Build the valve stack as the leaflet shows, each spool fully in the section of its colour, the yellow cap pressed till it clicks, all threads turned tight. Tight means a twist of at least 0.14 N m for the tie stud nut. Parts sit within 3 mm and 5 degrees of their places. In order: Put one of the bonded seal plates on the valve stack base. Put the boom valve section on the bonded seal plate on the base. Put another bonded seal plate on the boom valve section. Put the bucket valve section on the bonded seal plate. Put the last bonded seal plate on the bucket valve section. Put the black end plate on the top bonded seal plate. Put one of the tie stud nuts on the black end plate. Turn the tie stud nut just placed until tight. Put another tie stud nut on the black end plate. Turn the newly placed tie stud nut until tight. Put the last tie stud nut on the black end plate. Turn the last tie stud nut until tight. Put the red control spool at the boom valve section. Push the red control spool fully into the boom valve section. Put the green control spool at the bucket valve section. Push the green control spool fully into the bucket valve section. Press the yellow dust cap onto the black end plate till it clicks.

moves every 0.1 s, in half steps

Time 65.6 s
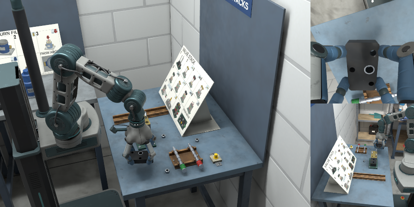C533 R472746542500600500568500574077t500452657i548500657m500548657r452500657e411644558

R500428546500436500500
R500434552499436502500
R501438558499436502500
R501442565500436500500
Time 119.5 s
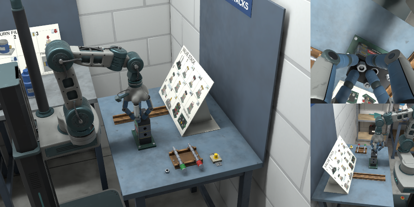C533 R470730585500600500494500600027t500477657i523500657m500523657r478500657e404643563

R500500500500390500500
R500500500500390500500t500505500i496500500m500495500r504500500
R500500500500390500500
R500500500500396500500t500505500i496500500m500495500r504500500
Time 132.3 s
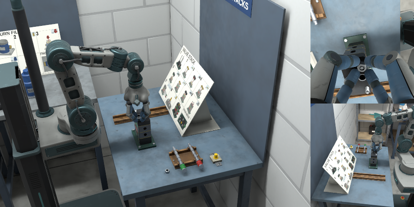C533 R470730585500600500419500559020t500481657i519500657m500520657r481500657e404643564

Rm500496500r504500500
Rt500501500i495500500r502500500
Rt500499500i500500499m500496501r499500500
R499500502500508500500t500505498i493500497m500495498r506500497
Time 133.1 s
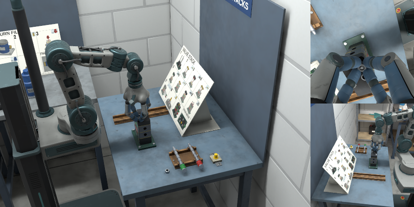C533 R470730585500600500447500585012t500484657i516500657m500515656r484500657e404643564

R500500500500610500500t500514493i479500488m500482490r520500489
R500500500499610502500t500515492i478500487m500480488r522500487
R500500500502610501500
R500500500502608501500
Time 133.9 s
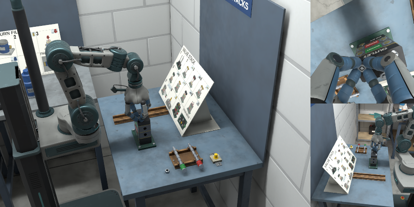C533 R470730585500600500586500550012t500485657i516500657m500515656r484500657e404644564

R498500499502608501500
R498500499500610500500
R498500499500610500500
R498500499500610500500
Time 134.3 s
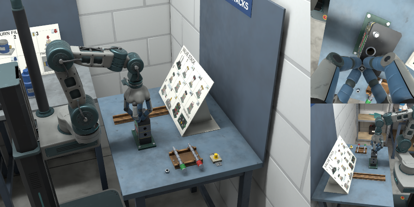C533 R470730585500600500597500474012t500485657i516500657m500515656r484500657e404643564

R498498499500610500500
R498500499500608500500
R498500501500608500500
R498498501502610501500e500502500
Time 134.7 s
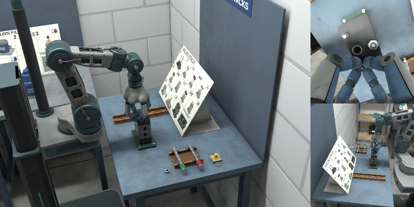C533 R470730585500600500549500413012t500485657i516500657m500515656r484500657e403644566

R498500499502610501500
R498500501500608500500
R498500501500608500500
R498500501500608500500
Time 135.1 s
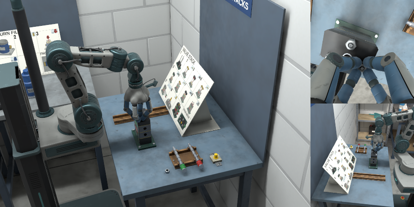C533 R470730585500600500472500404012t500485657i516500657m500515656r484500657e403645566

R498500501500610500500
R498498501499604502500t500511495i483499491m500485492r516499492
R498498501500570500500t500504498i494500497m500495497r506500497e499500502
R499498502500532500500t500499500i501500500m500501500r499500500
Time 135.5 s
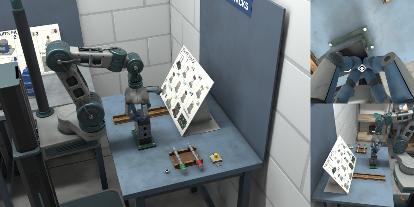C533 R470730585500600500417500444013t500484657i516500657m500516656r483500657e402645568

R499498502500496500500t500497500i503500500m500503500r497500500
R499498502500468500500t500496500i504500500m500505500r495500500
R500498500500434500500t500494499i505500499m500506500r494500500
R500500500500404500500t500496500i504500500r497500501
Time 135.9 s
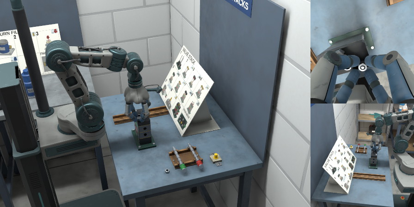C533 R470730585500600500431500428022t500479657i521500657m500520657r479500657e403645567

R500500500500390500500i502500500m500502501r499500500
R500500500500388500500
R500500500500388500500
R500500500500388500500r499500500
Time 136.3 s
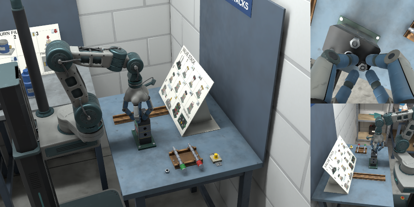C533 R470730585500600500504500400027t500477657i523500657m500523658r478500657e403644566

R500500500500388500500
R500500500500388500500
R500500500500388500500
R500500500500388500500
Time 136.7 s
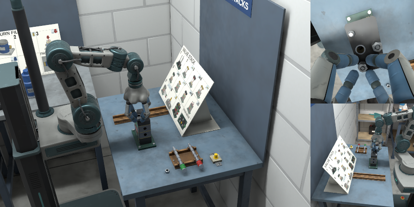C533 R470730585500600500576500435027t500477657i523500657m500523658r477500657e404644565

R500500500500388500500
R500500500500388500500
R500500500500388500500
R500500500500388500500
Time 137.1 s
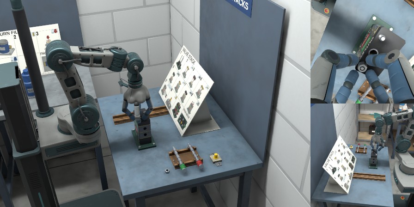C533 R470730585500600500599500511027t500477657i523500657m500523658r477500657e404643565

R500498500500388500500
R500498500500388500500
R500500500500388500500
R500500500500388500500
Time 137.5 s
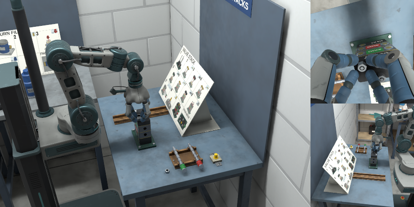C533 R470730585500600500560500580027t500477657i523500657m500523658r477500657e404643564

R500500500500388500500
R500500500498388499500
R500500500501388498500
R500500500501390498500
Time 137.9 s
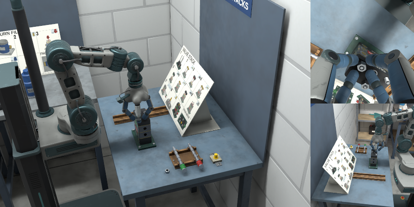C533 R470730585500600500483500599027t500477657i523500657m500523658r477500657e404643564

R500500500500390500500
R500500500498388499500
R502500501500388500500
R500500500500388500500t500505500i495500500m500495500r505500500
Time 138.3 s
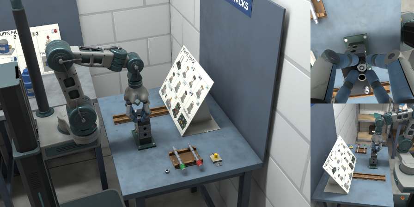C533 R470730585500600500417500556027t500477657i523500657m500523658r477500657e404643564

R500500500500388500500
R500500500500396500500t500505500i495500500m500495500
R500500500500434500500t500505500i495500500m500495500r505500500
R500500500500474500500t500499500i495500500m500494500r505500500
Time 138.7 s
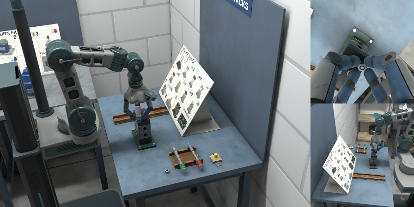C533 R470730585500600500400500490017t500482658i518500658m500518658r482500657e405643564

Ri500500499m500499500r505500500
Rt500505498i495500498m500494497r504500498
R500500500501508498500t500513495i484500492m500484491r514500492
R500500500501546498500t500519490i473500484m500473483r525500484
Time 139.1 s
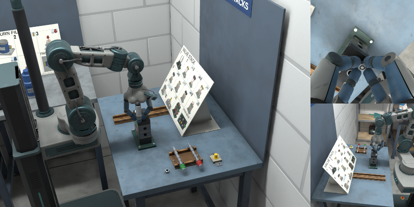C533 R470730585500600500401500490014t500483657i516500658m500516658r484500657e404643564

R500500500500588500500t500521488i470500480m500469479r529500480
R500500500499608502500t500522487i468500478m500468478r530500479
R500500500500612500500t500524485i465500475m500464474r534500475e503498497
R500498500500614500500t500526483i462500471m500461470r537500472
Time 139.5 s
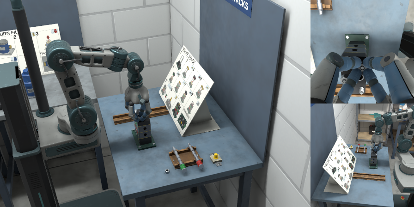C533 R470730585500600500418500557012t500485657i515500657m500515657r485500657e404643564

R498498499500614500500t500527482i461500469m500460468r538500470
R500500500500614500500
R498498499500612500500
R498498499500612500500
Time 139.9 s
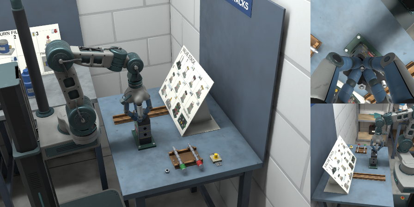C533 R470730585501600500476500597011t500485657i515500657m500515657r485500657e404643564

R498498499500614500500
R498498499500614500500
R498498499502612501500
R498498501502612501500e503498497
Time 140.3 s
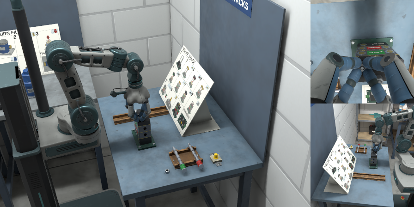C533 R470730585500600500563500578011t500485656i515500657m500515657r485500657e404643564

R498498501500614500500
R498498501500614500500
R499498502499612502500
R498498501502612501500
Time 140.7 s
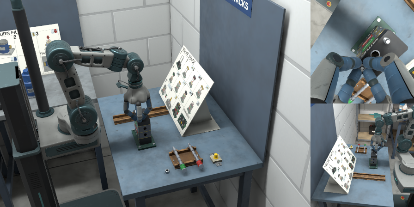C533 R470730585500600500599500516011t500485656i515500657m500515657r485500657e404643564

R498498501500612500500
R498498501500614500500
R498498501500614500500i461501468r538501470
R498498501502612501500
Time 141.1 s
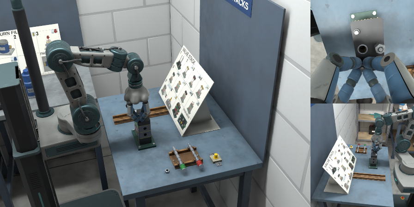C533 R470730585500600500572500431011t500485656i515500657m500515657r485500657e404644565

R499498502502612501500e500500500
R499498502500614500500
R498498501500606500500i461501469m499461469r538501470
R499498502500568500500i461501469m499460469r537501471
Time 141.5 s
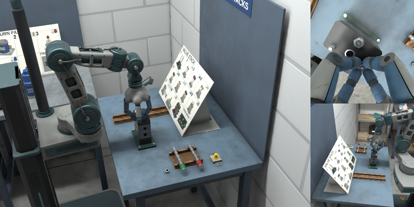C533 R470730585500600500501500400012t500485657i515500657m500515657r485500657e403644565

Ri461501468r537501470
R499500502500506500500i461501469m499460469r537501471
Ri461501468m499460468r537501471
Ri461502468m499460468r537502471
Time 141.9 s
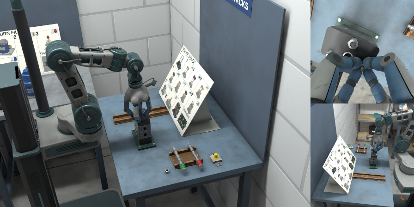C533 R470730585500600499489499401013t500484657i515500657m500516657r485500657e403644566

Rt500521487i469501478m499468478r529501480
Rt500507496i488501494m500488494r511501494
Rt500499500i501500500m500501500r499500500
Rt500497500i503500500m500503500r497500500
R500500500t500495500i504500500m500505500r495500500
Rt500492500i507500499m500508499r492500500
Rt500495500i506500500
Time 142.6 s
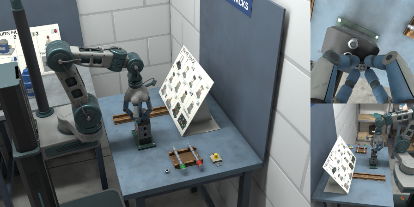C533 R470730585500600500489500401024t500478657i520500657m500521658r480500657e403644566

Rm500504500
R500494500500498500500m500501500
R501466496499488496500
R504438486498478491500
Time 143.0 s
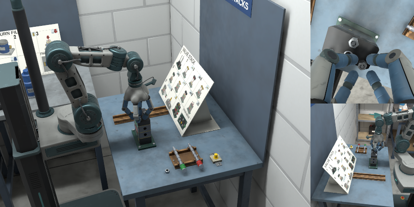C533 R470728584501600499492499400030t500476657i524500657m500525657r475500657e402645565

R513436458495468488500
R526456428493460486500
R533490409492456485500
R534520404490456485500
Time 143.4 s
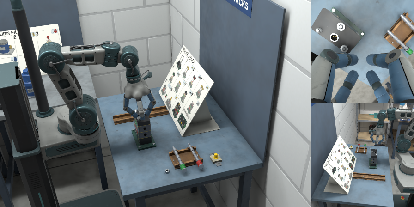C533 R475719571511599498519495402030t500476657i524500657m500525657r475500657e396645565

R536540406485456486500
R535552410485456486500
R534560414485456486500
R533564416483456485500
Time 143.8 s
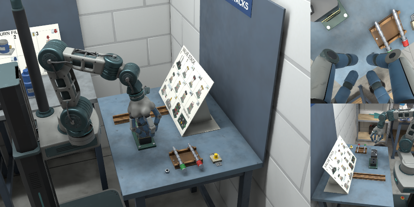C533 R482728552522597494548484414030t500476657i524500657m500525657r475500657e400643565

R532568420481458485500
R532572426481458485500
R531572438481460487500
R527568453483466487500
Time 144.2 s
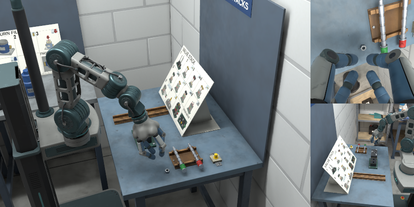C533 R489743536534594490569468435030t500476657i524500657m500525657r475500657e410643561

R517544476490480491500
hold
hold
hold
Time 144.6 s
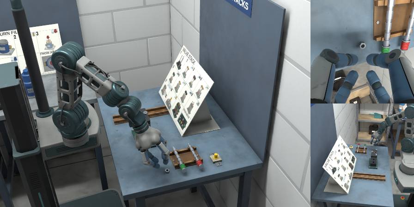C533 R491748533538592489573463443030t500476657i524500657m500525657r475500657e413643559

hold
hold
R520520510506500524500
R538542519512500547500e617526482
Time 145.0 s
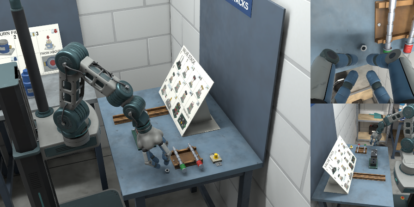C533 R493751534528596492577473442030t500476657i524500657m500525657r475500657e418644558

R544560520515500554500
R529562514514500549500
R512550508508500531500
R505538503t500503500i496500500m500496500r504500500
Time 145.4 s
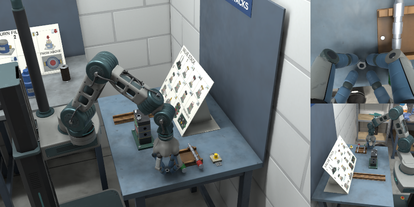C533 R498763537499600500581501441030t500476657i524500657m500525657r475500657e443653554

R498520499
Rt500503500i495500500m500496500r504500500
Rt500503500i495500500m500496500r504500500
Rt500503500i496500500m500496500r504500500
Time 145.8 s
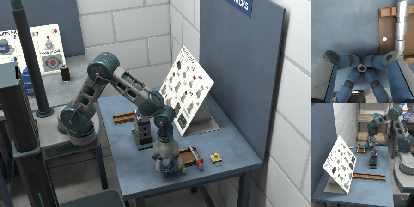C533 R498764537500600500581500441021t500480657i518500657m500520657r480500657e445653554

Rt500504500i495500500m500496500r504500500
Ri498500500m500496500r505500500
Rt500504501i501500500m500495500r499500500
Rt500504501m500501500
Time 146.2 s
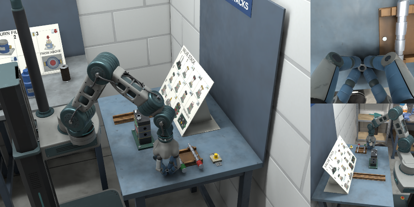C533 R498764537500600500581500441014t500484658i518500658m500517658r481500658e445653554

Rt500501499i495500498m500497498r505500498
Rt500504496i489500495m500490495r512500495
Rt500507495i484500493m500483492r516500493
Rt500508495i484500492m500484491r516500492
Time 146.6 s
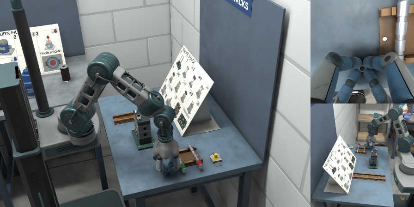C533 R498764537500600500581500441012t500485656i516500657m500516657r483500657e445653554

Rt500507496
Rm500485492
Rt500507497
hold
R500496500500498500500
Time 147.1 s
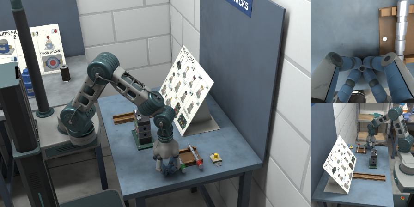C533 R498764537500600500581500441012t500485656i516500657m500516657r483500657e445653554

R499472504500490500500
R497444510500476500500
R489428524500458500500
R481428540500444500500
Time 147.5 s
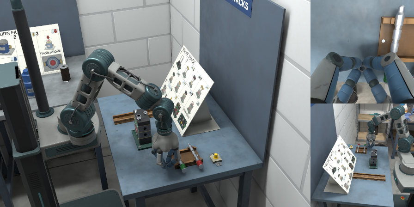C533 R497755539500600500590500456012t500485656i516500657m500516657r483500657e439650557

R475432553500436500500
R473438561500434500500
R472444565499434502500
R469448568499434502500
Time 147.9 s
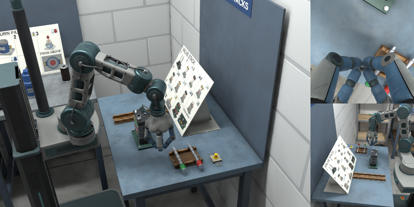C533 R492743550501600500600499496012t500485656i516500657m500516657r483500657e427645562

R468450572501436502500
R468452572501436502500
R468456574501434502500
R469458577500434500500
